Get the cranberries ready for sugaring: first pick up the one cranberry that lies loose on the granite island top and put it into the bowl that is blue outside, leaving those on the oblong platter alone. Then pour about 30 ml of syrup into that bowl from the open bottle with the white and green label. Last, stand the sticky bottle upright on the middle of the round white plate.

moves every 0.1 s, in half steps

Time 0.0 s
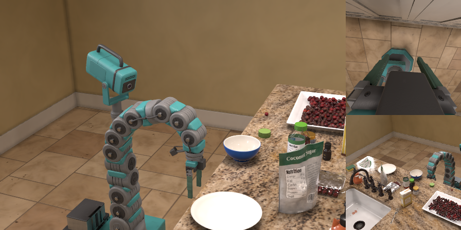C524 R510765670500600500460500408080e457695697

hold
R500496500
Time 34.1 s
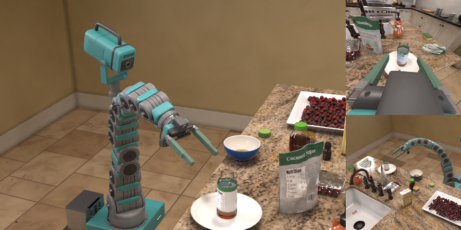C524 R515674568559537428423500437080e451672669

hold
hold
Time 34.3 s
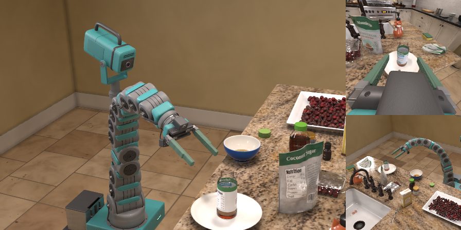C524 R515674568559537428423500437080e451672669

hold
hold
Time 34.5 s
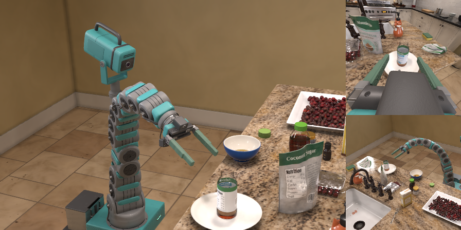C524 R515674568559537428423500437080e451672669

done
